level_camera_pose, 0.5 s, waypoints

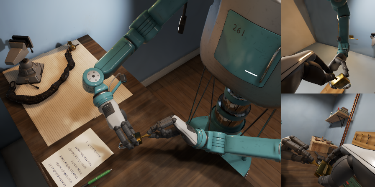R -25 665 369, 54 78 -30, 11 -42 -90, 44, tips 14 18 124, 21 76 125, 3 77 125. L 33 660 378, -96 19 -22, 25 91 -33, 0, tips 15 -43 124, 16 -53 125, 6 -45 63. Camera 808, 0 77 64, 100 0 0
R494666342554578470511458410044t500500500i500500500m500500500 L508665345404519478525591467000t500500500i500500500m500500500

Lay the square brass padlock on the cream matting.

R494666342554578470511458410029t504538487i500474493m501485496 L505666344t506477490i505523488
